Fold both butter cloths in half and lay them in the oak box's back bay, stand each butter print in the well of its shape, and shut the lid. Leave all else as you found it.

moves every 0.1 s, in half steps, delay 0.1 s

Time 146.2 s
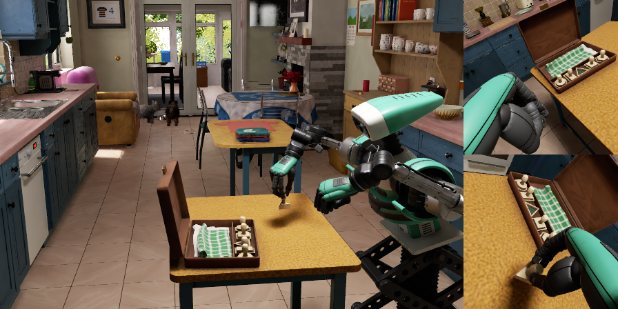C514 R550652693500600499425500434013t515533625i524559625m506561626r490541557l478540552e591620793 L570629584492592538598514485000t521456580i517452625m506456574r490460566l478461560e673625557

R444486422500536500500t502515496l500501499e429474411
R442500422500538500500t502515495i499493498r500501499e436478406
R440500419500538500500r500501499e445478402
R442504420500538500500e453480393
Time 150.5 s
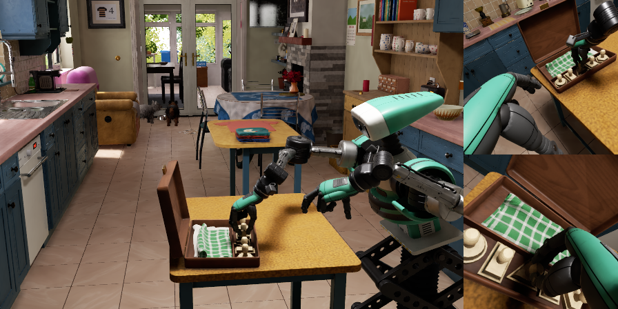C514 R514669645500600500400500502012t515533624i524559625m505560626r490543556l478541551e565619727 L570629584492592538598514485096t515512623i523395624m506394626r490460566l479461560e673625557

Rt500499500i500501500m500501500 Lt500488501i500515501m500511500
Rt500499500i500502500m500502500 Lt500488500i500511500m500511500
Rt500498500i500502500m500502500 Li500510500m500512500
Rt500498500i500503500m500503500 Li500504500m500512500
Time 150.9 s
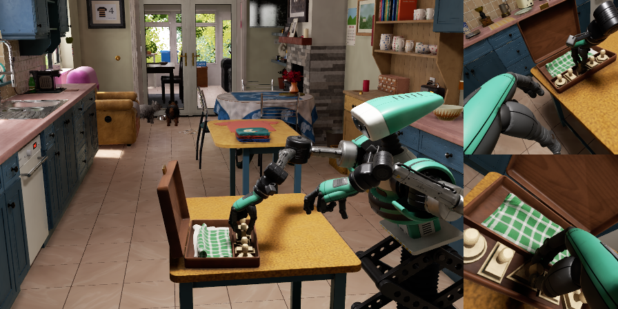C514 R514670645500600500400500502016t515530625i524561626m505562626r490543556l478541551e565619727 L570629584492592538598514485072t515497627i523413626m506408626r490460566l479461560e673626557

Rt500493500i500508500m500507500r500499502l500499502 Lt500497499i500504500m500506500
Rt500489500i500513500m500512500r500500504l501497503 Lt500492500i500503500m500505500
Rt500488500i500513500m501512500r500499504l501498505 Lt500497500i500501500m500501500
Rm501508499r501497504l501499503 Lt500494499i500503499m500504499r500500498l500500498
